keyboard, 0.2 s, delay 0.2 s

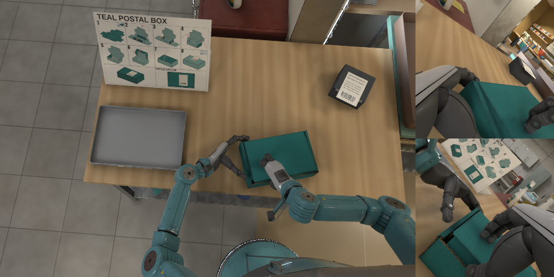R 200 1154 250, -7 98 18, -34 -20 92, 48, tips 15 18 124, 21 81 125, 4 83 125. L 138 1183 315, 97 20 -15, -10 -24 -97, 96, tips 15 28 114, 21 -120 115, 4 -116 117. Base. Camera 1249, 0 95 31, 100 0 0

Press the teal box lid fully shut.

R> d1 f7 s5 thumb 0 -1 0 middle 0 -1 0 L> index 1 -1 0 middle 0 -2 0
